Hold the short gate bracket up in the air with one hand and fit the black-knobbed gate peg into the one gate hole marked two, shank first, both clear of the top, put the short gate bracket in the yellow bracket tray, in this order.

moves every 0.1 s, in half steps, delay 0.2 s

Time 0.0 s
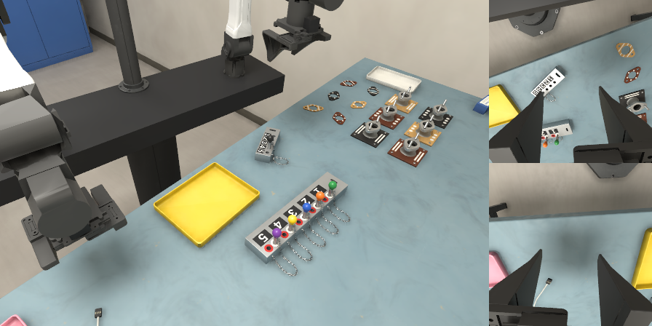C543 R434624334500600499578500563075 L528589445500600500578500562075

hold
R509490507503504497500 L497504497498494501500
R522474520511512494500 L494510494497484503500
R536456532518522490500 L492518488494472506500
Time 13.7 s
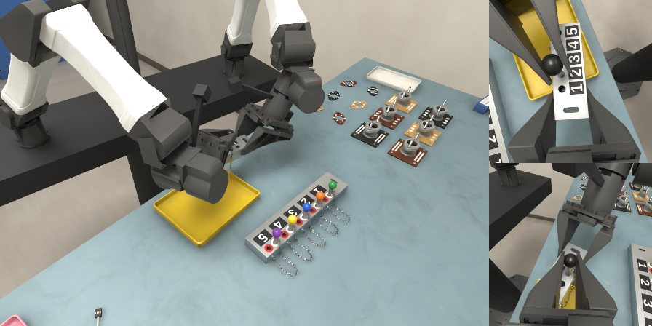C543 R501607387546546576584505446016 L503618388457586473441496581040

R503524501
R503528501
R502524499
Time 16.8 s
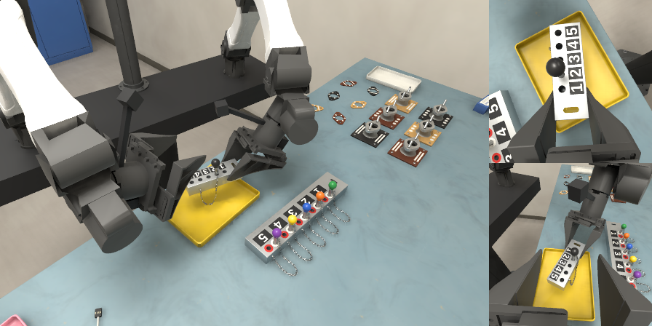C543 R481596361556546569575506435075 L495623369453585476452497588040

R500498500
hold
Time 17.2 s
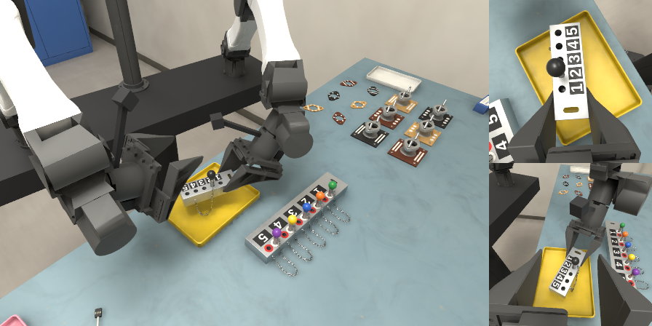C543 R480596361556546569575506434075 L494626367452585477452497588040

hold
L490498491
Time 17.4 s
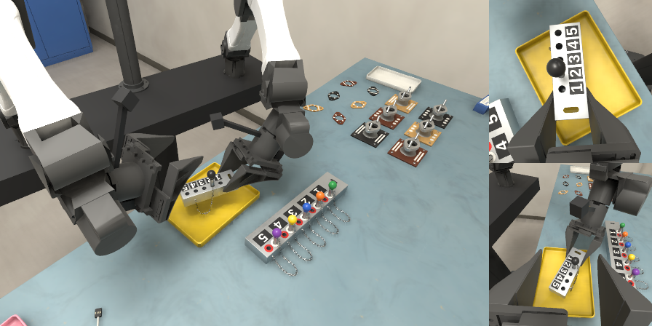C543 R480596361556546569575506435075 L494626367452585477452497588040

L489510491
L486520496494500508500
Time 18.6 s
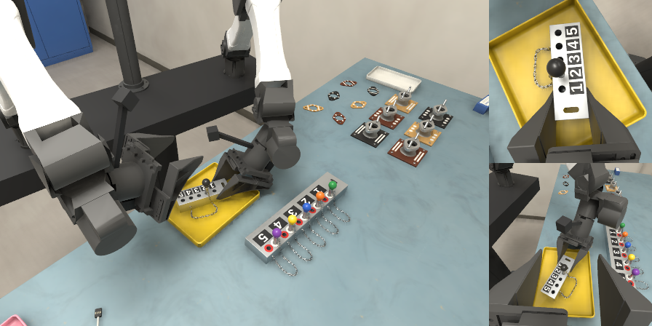C543 R480596361556546569575506435075 L490637372450583475452498588040

hold
L497504499498500501520
L497498499
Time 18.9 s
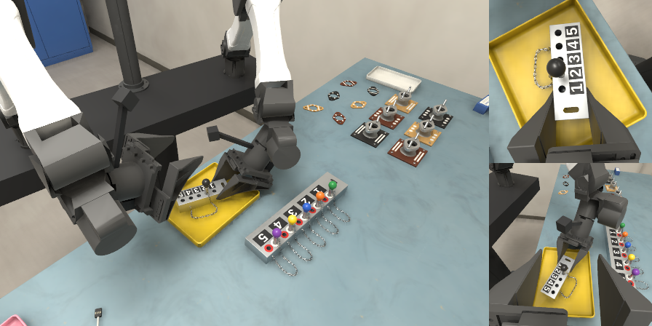C543 R480596361556546569575506435075 L490637372449583475452497588040

L500488500500500500522
L508466504
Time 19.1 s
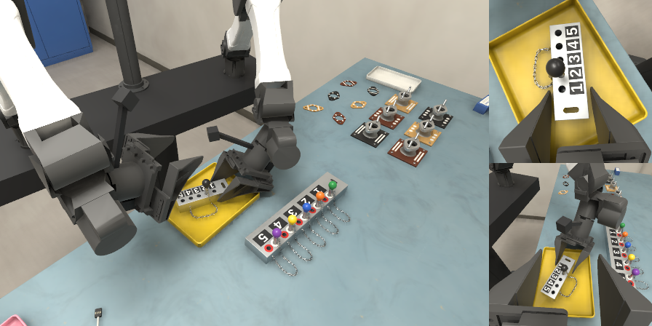C543 R480596361556546569575505435075 L490637372449582474452498588060

L515444507
L526426514
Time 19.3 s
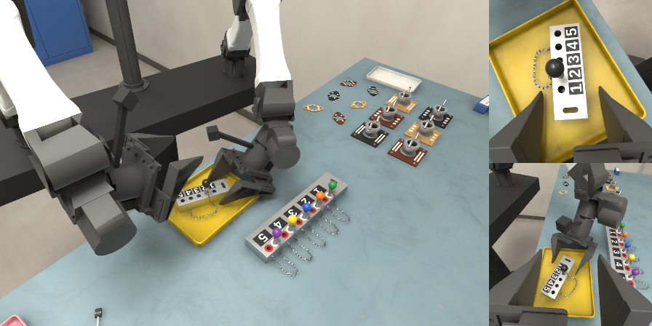C543 R480596361556546569575505435075 L491635372449582475452498588075

L534416518
L536414519
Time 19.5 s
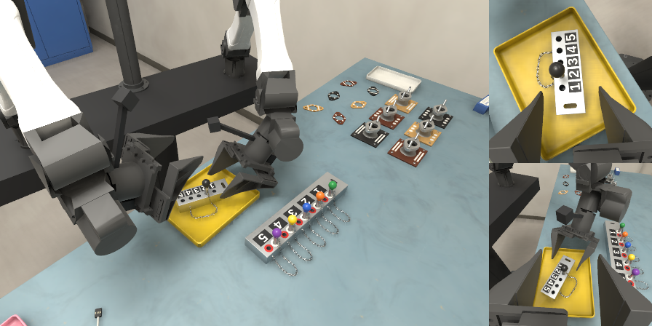C543 R480596361556546569575505435075 L493628373449582475452498588075

L536420519
L531434517
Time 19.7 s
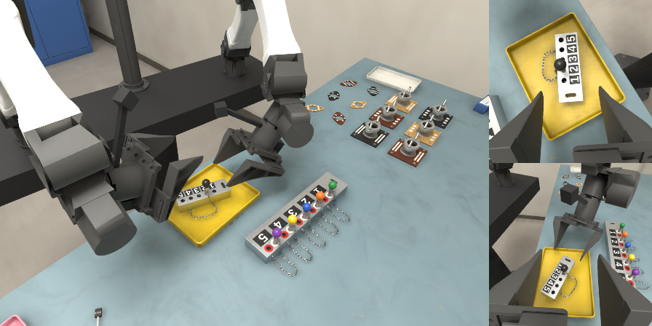C543 R480596360556546569575505435075 L496620375450583475452498588075

L524450513
L515470507
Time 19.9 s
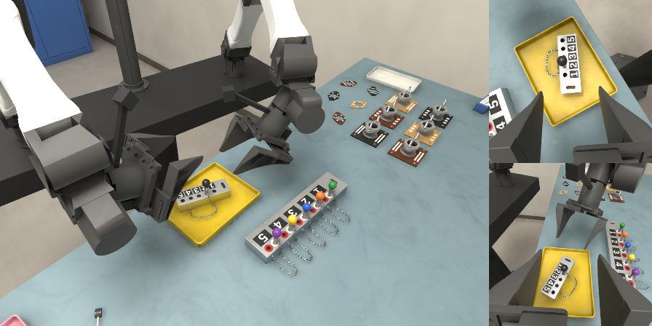C543 R480596361556546569575505435075 L499614376450583475452498588075

hold
hold
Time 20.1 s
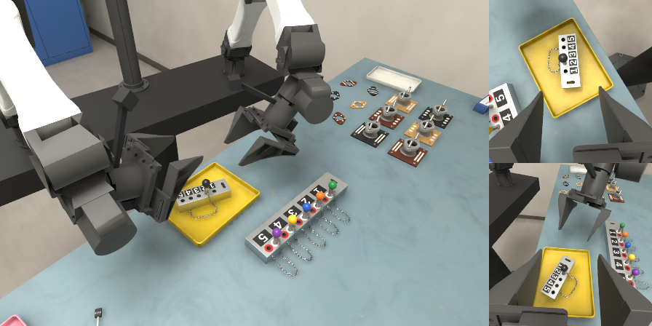C543 R480596361556546569575505435075 L501611377450583475452498588075

hold
hold
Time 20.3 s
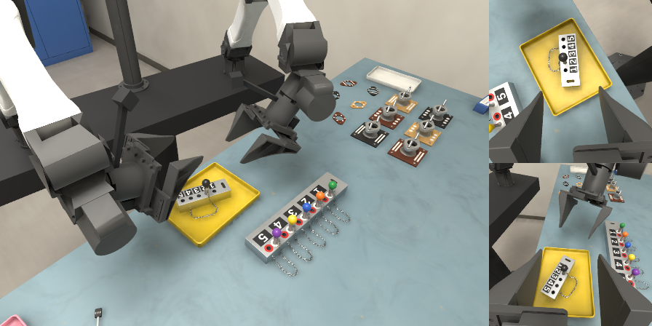C543 R480596361556546569575505435075 L501611377450583475452497588075

hold
hold
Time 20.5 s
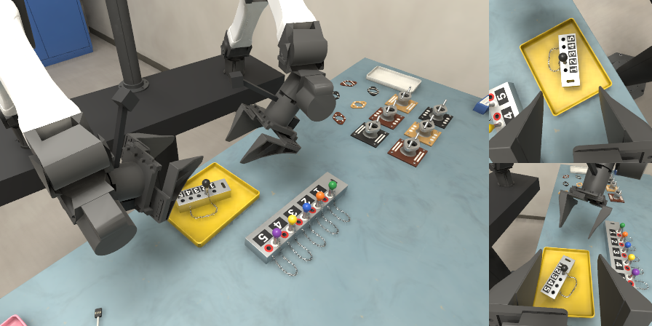C543 R480596361556546569575505435075 L501611377450583475452497588075

hold
hold
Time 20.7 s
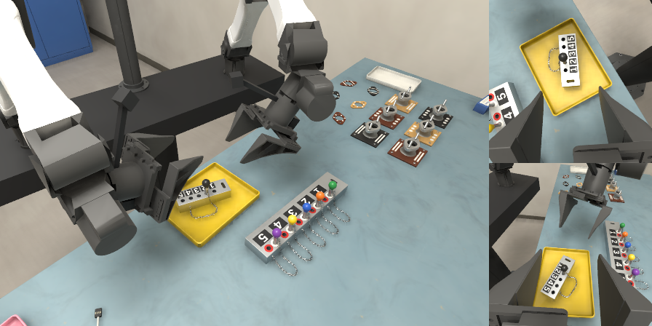C543 R480596361556546569575505435075 L501611377450583475452497588075

hold
hold
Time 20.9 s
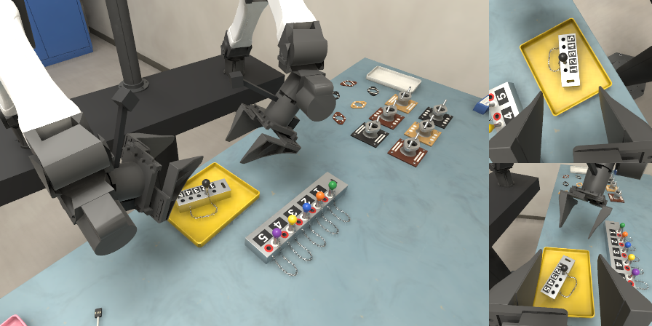C543 R480596361556546569575505435075 L501611377450583475452497588075

done
